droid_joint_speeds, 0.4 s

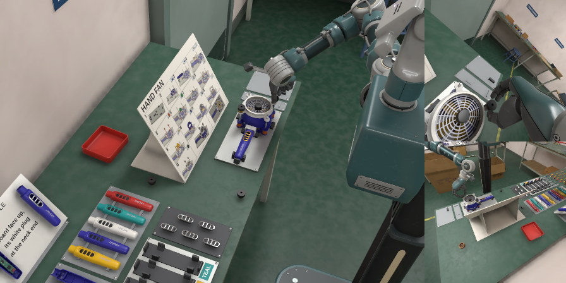R joints 81 77 -111 120 47 -96 139, 376 -408 860, -3 -3 -100, 3 -100 3, 28, tips 15 26 124, 24 68 125, 6 69 126, -10 41 63, -22 39 56. Torso joints 710. Base. Camera 184 906 1963, 21 -66 -72, -94 -35 5

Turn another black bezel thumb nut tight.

[-0.12, 0.64, 0.00, 0.25, -0.70, 1.29, -1.70, 0.71, 0.000, 0.000, 0.000, 0.000, 0.000, 0.000, 0.000, 0.000, 0.000, 0.000, 0.000, 0.006, 0.000, 0.000, 0.005, 0.000, 0.000, 0.000, 0.000]
